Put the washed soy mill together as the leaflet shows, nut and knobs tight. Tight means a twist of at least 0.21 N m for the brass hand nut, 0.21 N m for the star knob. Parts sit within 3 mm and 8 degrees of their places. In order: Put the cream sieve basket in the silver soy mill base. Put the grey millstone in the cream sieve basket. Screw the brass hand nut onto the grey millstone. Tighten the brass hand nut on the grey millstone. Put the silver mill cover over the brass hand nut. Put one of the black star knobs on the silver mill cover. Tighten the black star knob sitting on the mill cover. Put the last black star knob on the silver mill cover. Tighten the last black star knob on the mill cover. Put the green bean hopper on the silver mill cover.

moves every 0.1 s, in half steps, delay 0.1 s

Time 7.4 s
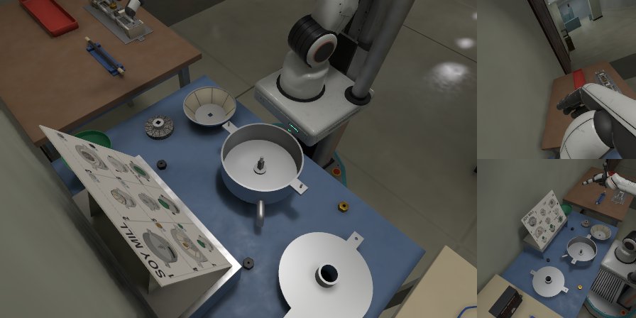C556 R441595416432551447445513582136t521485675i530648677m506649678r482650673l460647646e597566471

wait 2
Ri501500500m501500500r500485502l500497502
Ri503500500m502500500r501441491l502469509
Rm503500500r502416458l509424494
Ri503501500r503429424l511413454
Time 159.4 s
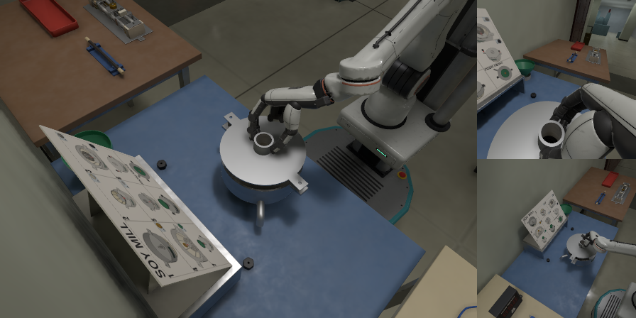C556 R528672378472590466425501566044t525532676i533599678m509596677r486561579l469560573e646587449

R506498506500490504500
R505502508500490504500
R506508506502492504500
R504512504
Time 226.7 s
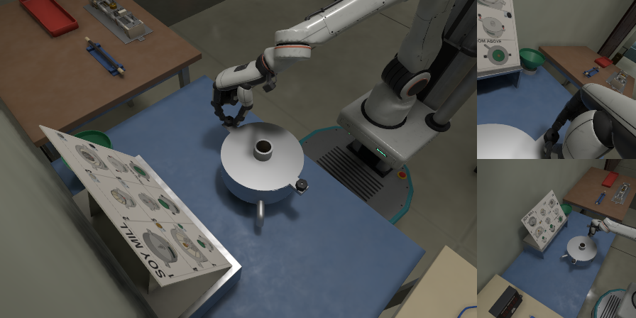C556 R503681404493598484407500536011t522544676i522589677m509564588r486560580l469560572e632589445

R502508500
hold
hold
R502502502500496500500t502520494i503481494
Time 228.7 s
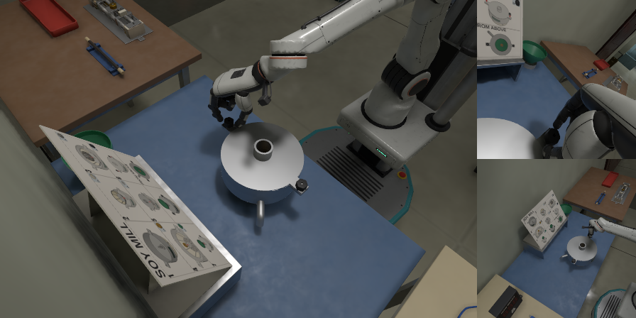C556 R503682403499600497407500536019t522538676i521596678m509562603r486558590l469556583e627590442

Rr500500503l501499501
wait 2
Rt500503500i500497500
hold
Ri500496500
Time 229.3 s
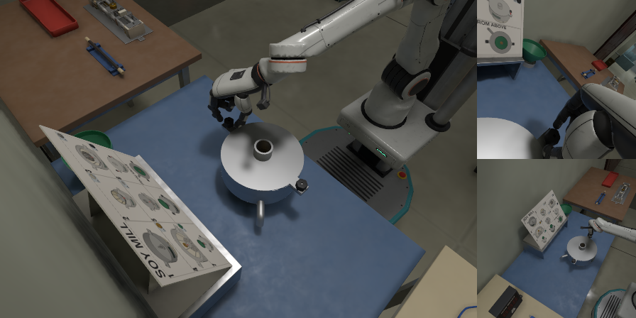C556 R503682403499600500407499536019t522538676i521596678m509561605r486557593l470555585e625591441

Rt500503500i500496500
hold
Ri500496500
Rt500498500i500496500
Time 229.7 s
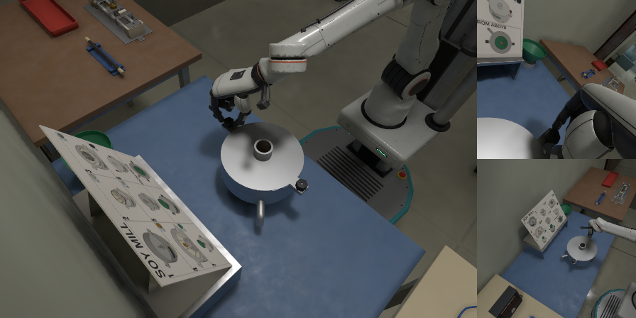C556 R503682403499600500407499536013t522542676i522591678m509561605r486557593l470555585e625591441

Rt500501500i500499500
Rt500507499i501494498m500500498r500500498l500501498
Rt501513497i502488496m500499495r500500496l501500496
Rt501514497i502487496r500500496
Ri502486496m500500495r500500496l501501496
Rm500500495r500500496l501501496
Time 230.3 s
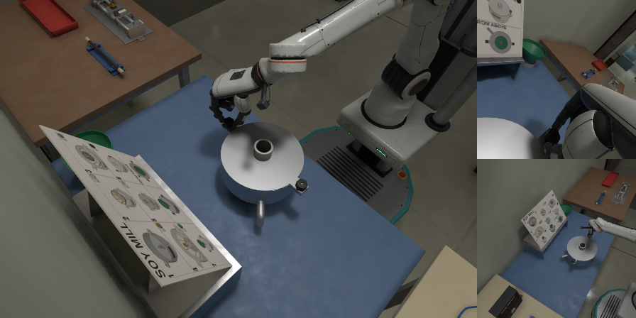C556 R503682403499600500407499536010t522543676i522589678m509561601r486557590l470555581e625591441

Rr500500496
Rt501513496m500500496r500501496l500501497
Rm500500496r499501496l500501497
hold
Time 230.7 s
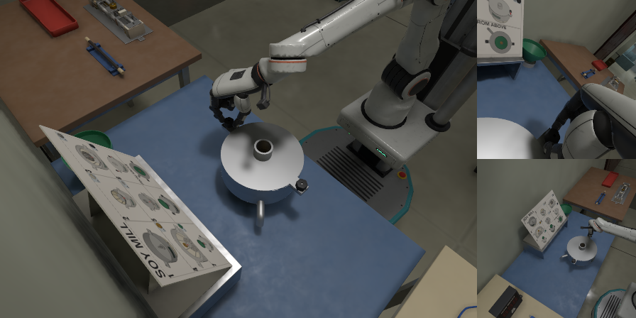C556 R503682403499600500407499536010t522543676i522589678m509561596r487557585l471557577e625591441

Rm500501496r499501497l500501497
hold
hold
Rm500502498r500502498l500501498
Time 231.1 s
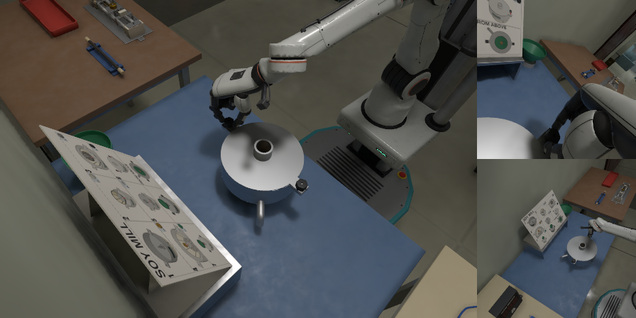C556 R503682403499600500407499536011t522544676i522589678m509562591r486558581l469558574e625591441

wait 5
Rt501508498i501492498m500500502r500500501l500500501
Rt500496500i500504500m500500503r500499503l500499502
Rt498495500i502505500m500499504r500499504l501499503
Rt491497500i508503500m500500504r500499504l501499503
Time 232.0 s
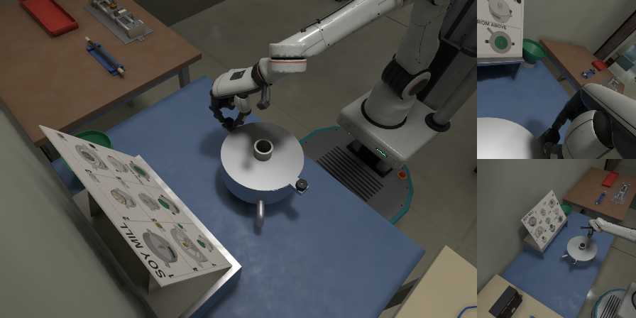C556 R503682403499600500407499536014t522542676i522591678m510564591r486559581l468559573e625591441

Rt485503500i515497500m500500503
Rt482509500i517492500m500500503r500500502l500500502
Rt488510500i512490500r500500502
Rt498511500i502490499m500500502l501500502
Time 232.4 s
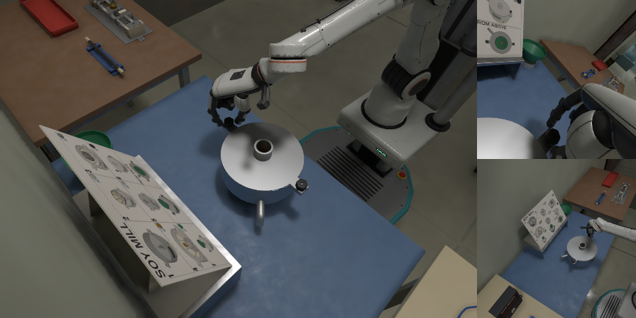C556 R503682403499600500407499536009t504545676i540588678m510564596r486559585l469558576e625591441

Rt508513499i495487497r500499502
Rt512515498i492485495m500500501
Rt514510499i494489497m500500501
Ri494490496
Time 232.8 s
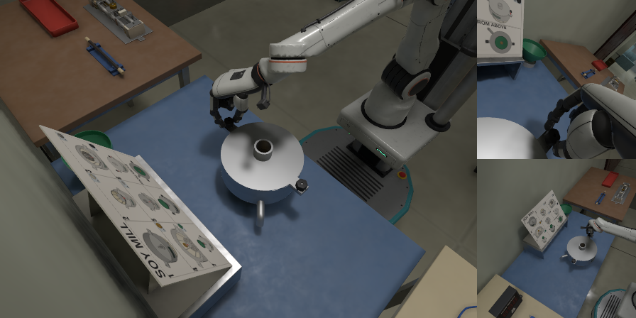C556 R503682403499600500407499536000t504552676i540581677m509564597r486558587l470558578e625591441

Rt515509498i493490496m500500501r500500501l500499501
Rt515510497i492490495
Rt515511496i491489495
Rt515513495i491488494
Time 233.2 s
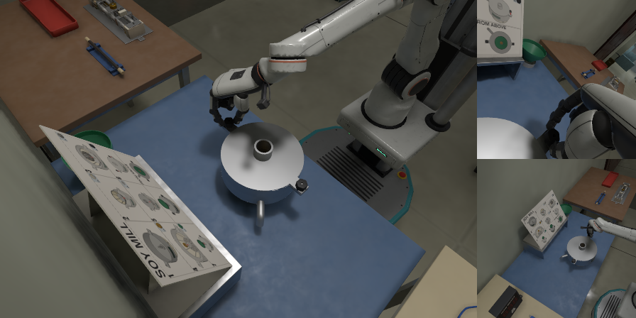C556 R503682403499600500407499536007t511546677i533586678m509564598r486558588l469557579e625591441

Rt515515495i492487495
Rt513516495i494486495m500500501
Rt511517494
Rt504499499i498501500
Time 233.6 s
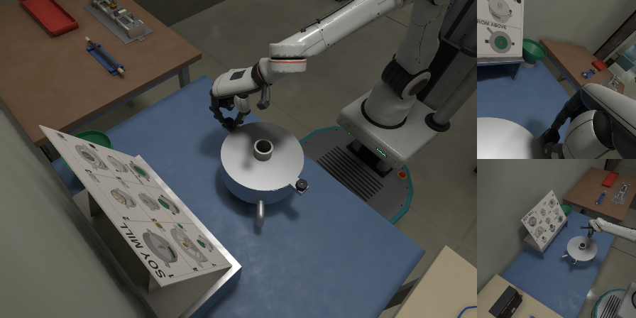C556 R503682403499600500407499536011t521543677i523589678m510563599r486558588l469557579e625591441

Rt502496499i499504500
Ri500505500
Rt495498500i505503500
Rt486501500i512499500
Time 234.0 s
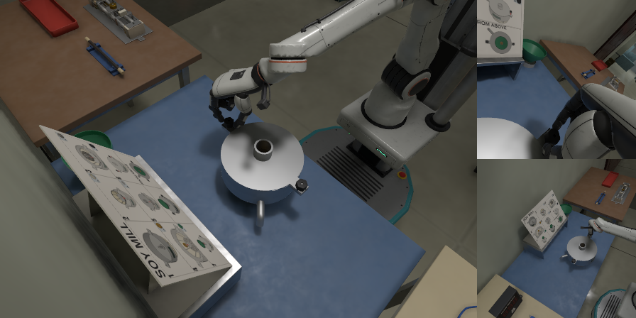C556 R503682403499600500407499536017t523540676i522593678m510564599r486558588l469557579e625591441

Rt480507500i517494500
Rt483510500i516491500
Rt493511500i507490499
Rt504513499i498488497
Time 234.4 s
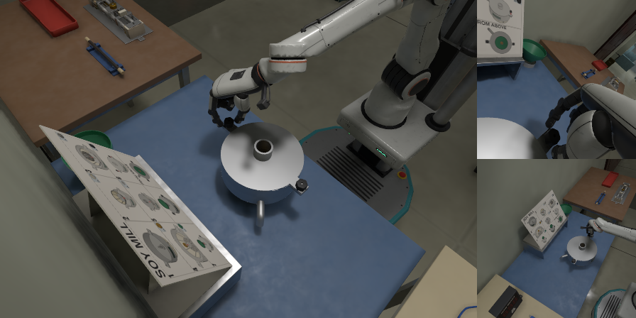C556 R503682403499600500407499536007t502547676i541586678m509564599r486558588l469557579e625591441

Rt511515498i492485496
Rt514510499
Ri494490497
Rt514509498i494490496
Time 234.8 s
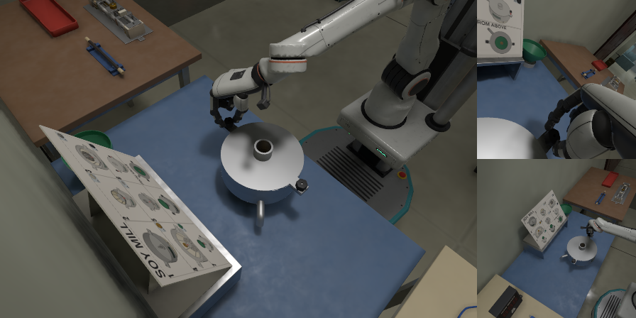C556 R503682403499600500407499536000t505551676i539581678m509564599r486558588l469557579e625591441

Rt514510497i493490495
Rt515511496i492489495
Rt515512496i491489495
Rt516514495i492488495
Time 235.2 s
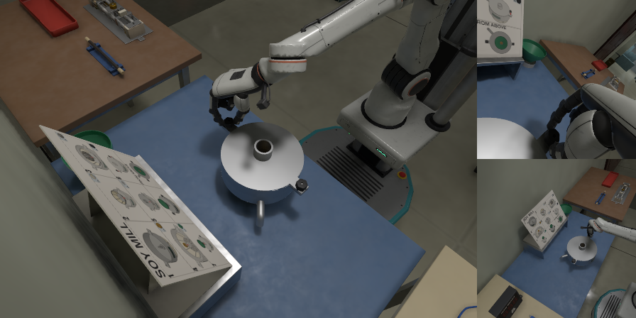C556 R503682403499600500407499536007t511546676i533586678m509564599r486558588l469557579e625591441

R502498500500500498500t514516495i493486495
Rt512517495
Rt506500500i497501500
Rt504498499i499503500
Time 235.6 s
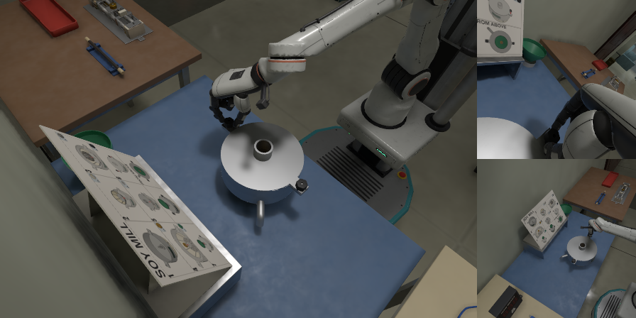C556 R503682403500600500407500536012t521543677i522589678m510564599r486558588l469557579e625591441

Rt502496499i499505500
Rt497497499i501503499
R502500502t489499500i509500500
Rt482505500i517495500
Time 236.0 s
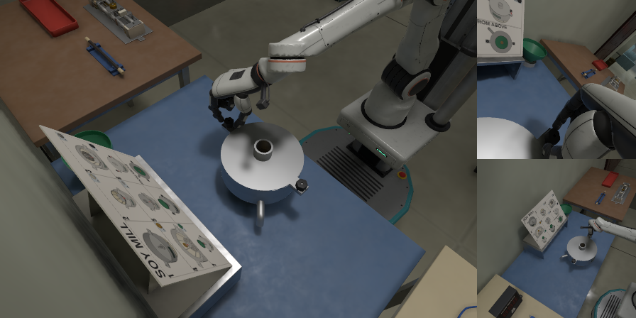C556 R503682403500600500407500536018t522539676i522593677m510564599r486558588l469557579e625591440

Rt481509500i518491500
Rt488510500i511491499
Rt500512499i501489498
Rt509514499i494486497
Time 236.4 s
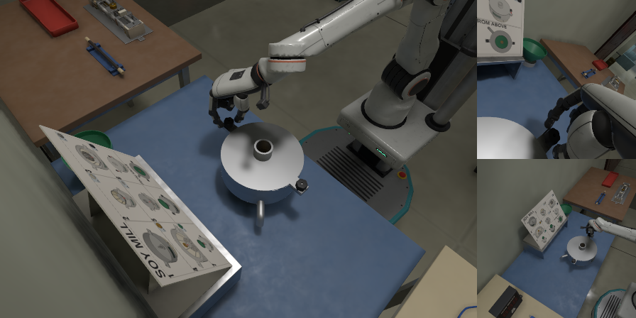C556 R503682403500600500407500536002t502550676i541583677m509564599r486558588l469557579e625591441

Rt512515498i492485496
Rt513509499i493489496
Rt513509499i493490496
Rt515509498i493490495
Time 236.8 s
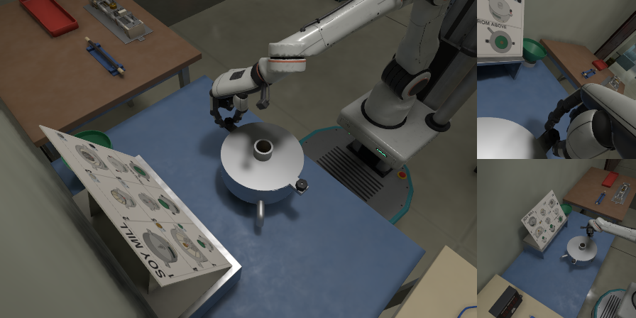C556 R503682403500600500407500536001t506550676i538582678m509564599r486558588l469557579e625591441

Rt515510497i492489495
Rt516511496i492489495
Rt516513495i492487495
Rt515515495i493486495
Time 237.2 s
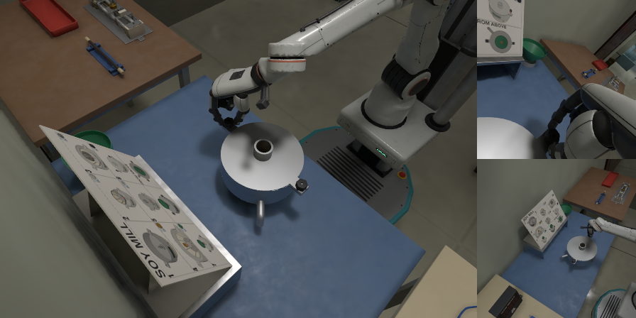C556 R503682403500600500407500536009t514545677i530588678m509564599r486558588l469557579e625591441

Rt513516495i495485495
hold
Rt504499499i498502500
Rt502496499i499505500
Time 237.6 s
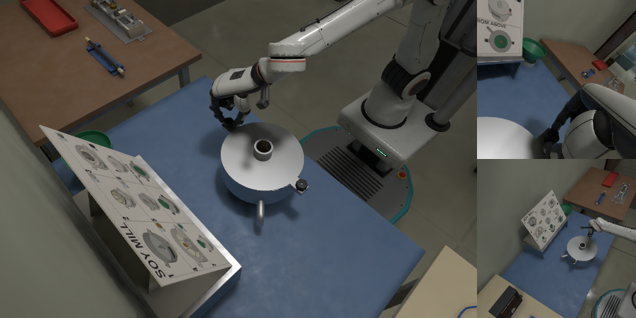C556 R503682404500600500407500536012t523543677i522589678m510564599r486558588l469557579e625591441

Rt500496499
Rt493498500i505502500
Rt485502500i514498499
Rt480508500i518493499
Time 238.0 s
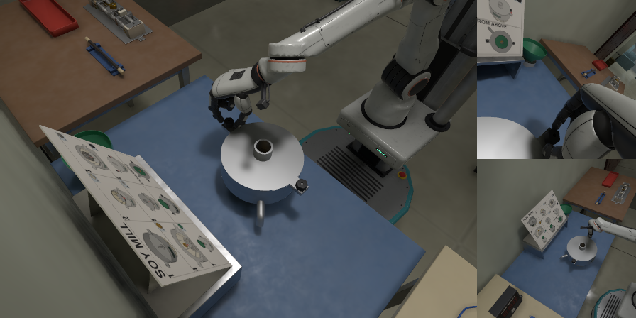C556 R503682403500600500407500536017t516539676i528593678m509564599r486558588l469557579e625591440

Rt485510500i515491500
Rt495511500i505490500
Rt506513499i496487498
Rt512515498i492484495
